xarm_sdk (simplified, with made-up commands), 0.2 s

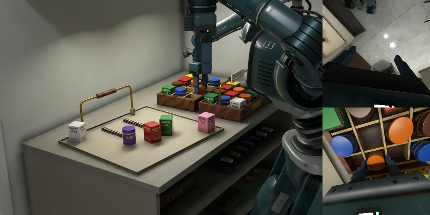R 218 -636 71, 0 0 -100, -63 -78 0, 53. L 334 269 437, 0 0 -100, 0 100 0, 110. Base. Camera 505 1489 776, -5 -94 -35, -100 7 -3
right.set_servo_cartesian([217.7, -636.4, 71.2, 179.9, 0.1, -38.9])
right.set_gripper_position(412)
left.set_servo_cartesian([334.4, 268.8, 436.6, -180.0, 0.0, -180.0])
left.set_gripper_position(850)
base.move(0.0, 0.0, 0.0)

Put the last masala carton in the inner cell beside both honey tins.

right.set_servo_cartesian([217.4, -635.9, 90.9, 179.9, 0.1, -38.9])
left.set_servo_cartesian([334.3, 268.9, 436.6, -180.0, 0.0, -180.0])
